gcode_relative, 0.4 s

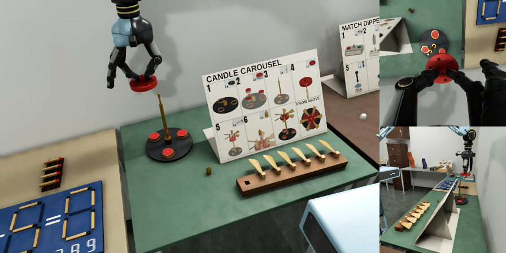R 718 461 293, 0 4 -100, 7 100 4, 13, tips 0 -20 175, 30 95 177, 0 16 177, -30 94 176. Camera -7 419 653, 76 -9 -64, -20 -97 -10

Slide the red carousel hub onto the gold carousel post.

G91 G1 X5.9 Y-9.8 Z-3.2 A0.1 B0.0 C0.3 S0.0
